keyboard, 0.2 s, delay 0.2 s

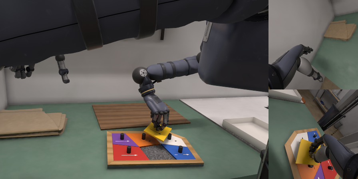R 125 374 807, 0 100 5, 73 4 -69, 8, tips 15 35 123, 24 58 125, 6 58 125, -10 43 56, -22 42 50. L -218 126 529, 0 100 0, 96 0 -29, 96, tips 15 12 123, 21 -106 124, 4 -106 125, -13 -107 122, -28 -104 102. Base. Camera 456, 2 27 96, 100 -7 0

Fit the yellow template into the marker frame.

R> a3 s25 q13 x8
